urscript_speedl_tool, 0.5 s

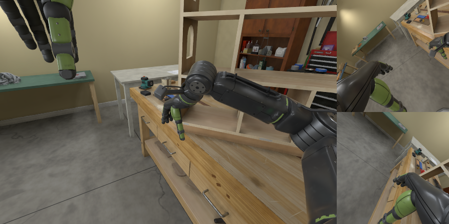R 14 293 472, -1 100 0, -48 0 88, 96, tips 15 -12 123, 21 106 124, 4 106 125, -13 107 122, -28 104 102. L -133 32 221, 0 100 0, 47 0 -88, 96, tips 15 12 123, 21 -106 124, 4 -106 125, -13 -107 122, -28 -104 102. Base. Head -28 26. Camera 573, 0 44 90, 100 0 0

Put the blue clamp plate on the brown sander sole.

speedl(in_tool([0.000, -0.001, 0.000, 0.00, 0.00, 0.00]), a=5) # right
rq_move(0) # right
set_thumb([0.000, 0.000, 0.000]) # right
set_index([0.000, 0.000, 0.000]) # right
set_middle([0.000, 0.000, 0.000]) # right
set_ring([0.000, 0.000, 0.000]) # right
set_little([0.000, 0.000, 0.000]) # right
speedl(in_tool([-0.001, 0.001, 0.000, 0.00, 0.00, 0.00]), a=5) # left
rq_move(0) # left
set_thumb([0.000, 0.000, 0.000]) # left
set_index([0.000, 0.000, 0.000]) # left
set_middle([0.000, 0.000, 0.000]) # left
set_ring([0.000, 0.000, 0.000]) # left
set_little([0.000, 0.000, 0.000]) # left
set_base([0.201, 0.051, 0.000])
set_head([0.00, 0.00])
